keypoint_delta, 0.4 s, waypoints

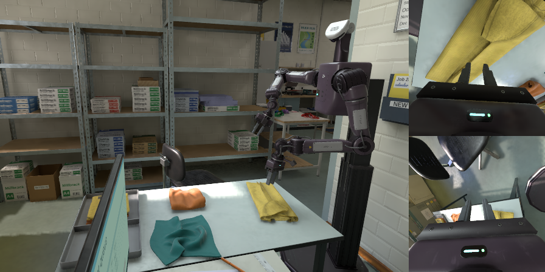R 347 385 1661, -47 88 4, 88 47 -7, 26. L 358 561 1268, -20 98 0, -74 -15 -66, 28. Base. Camera 662, 0 24 97, 100 -2 0

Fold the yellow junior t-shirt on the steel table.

R500500500 L480508586536509479514500520 B500500500
